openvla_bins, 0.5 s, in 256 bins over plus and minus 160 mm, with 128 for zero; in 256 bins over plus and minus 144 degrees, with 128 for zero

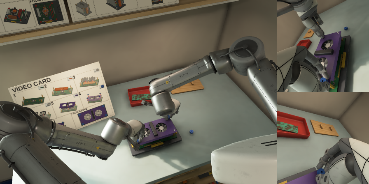R 143 119 1036, 2 70 71, 53 -61 59, 8, tips 17 39 134, 26 64 135, 6 63 135, -11 46 60. L -5 217 948, 2 70 71, -53 61 -59, 6, tips 17 -40 133, 24 -60 134, 6 -64 135, -11 -47 60. Base. Camera 1734, -3 -70 -72

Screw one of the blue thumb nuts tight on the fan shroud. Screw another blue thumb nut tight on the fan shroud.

128 127 129 130 168 169 0 128 124 130 128 130 129 128 129 129 128 128 128 128 127 129 130 168 169 0 127 136 131 129 124 129 128 123 130 128 128 128 128 128 128
